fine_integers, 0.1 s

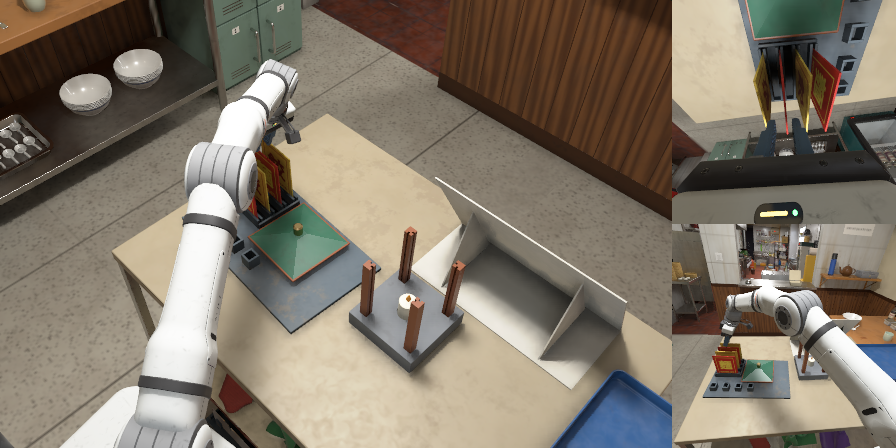R 721 405 190, 7 33 -94, -98 22 0, 22. Base. Camera -85 -384 1207, 53 38 -76, 59 -81 1
72095,40544,19045,-17889,22300,3105,2232,0,0,0

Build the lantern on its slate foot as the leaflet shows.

72029,40486,18308,-17847,22227,3094,2232,-21,0,1
